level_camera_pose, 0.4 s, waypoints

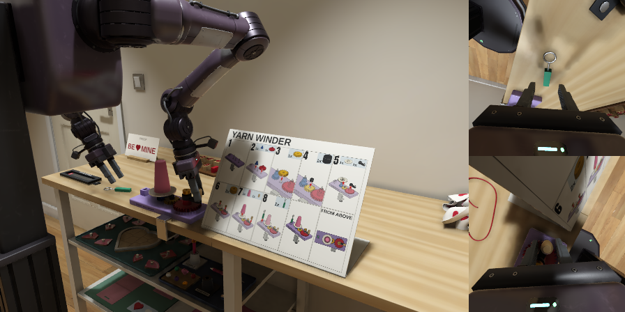R -114 405 975, 24 97 -3, -9 -1 -100, 35. L -441 428 1205, 49 87 -9, 19 0 98, 47. Base. Camera 482, 0 28 96, 100 2 0
R471601494524597497491499400035 L390607551549587491519500598047 B500500500

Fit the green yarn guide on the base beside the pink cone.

R471588494 L391616551549587491519500598033
